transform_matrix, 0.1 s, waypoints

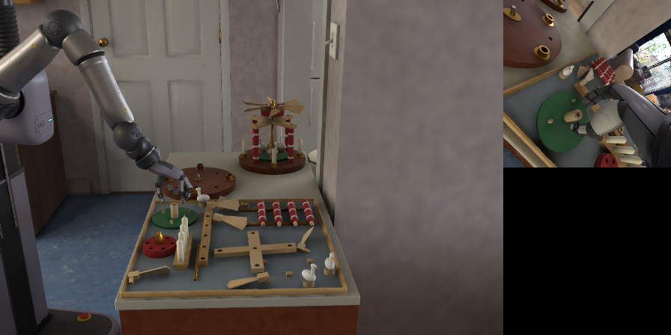R 536 -127 64, 0 0 -100, 95 30 0, 36, tips 13 15 104, 20 64 105, 5 63 105, -8 34 56. Base. Camera 953 -1265 598, -17 92 -35, 98 18 -1
matrix: -0.298 0.954 -0.001 0.536 0.954 0.298 -0.001 -0.127 -0.001 -0.001 -1.000 0.064; gripper: 0.036; thumb: 0.013 0.015 0.104; index: 0.020 0.064 0.105; middle: 0.005 0.063 0.105; ring: -0.008 0.034 0.056
base: 0.000 0.000 0.000

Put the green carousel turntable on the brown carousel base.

matrix: -0.295 0.955 -0.001 0.536 0.955 0.295 -0.001 -0.128 -0.001 -0.001 -1.000 0.047; gripper: 0.035; ring: -0.009 0.033 0.057
